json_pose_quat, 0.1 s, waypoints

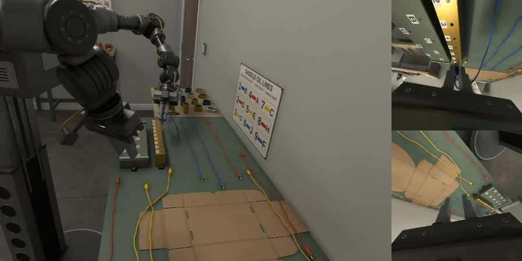R 442 -324 1189, 14 38 -91, -94 34 0, 26. L 424 220 1035, 1 -71 -71, 100 1 0, 11. Base. Camera 610 -804 1496, -3 90 -44, 99 8 9
{"right": {"position": [0.442, -0.324, 1.189], "rotation": [0.171, -0.560, 0.802, 0.119], "gripper": 0.026}, "left": {"position": [0.424, 0.220, 1.035], "rotation": [0.270, 0.649, 0.658, -0.270], "gripper": 0.011}, "base": [0.000, 0.000, 0.000]}

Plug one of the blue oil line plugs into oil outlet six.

{"right": {"position": [0.443, -0.324, 1.189], "rotation": [0.171, -0.561, 0.801, 0.120]}, "left": {"position": [0.424, 0.219, 1.032], "rotation": [0.270, 0.646, 0.661, -0.269], "gripper": 0.000}}
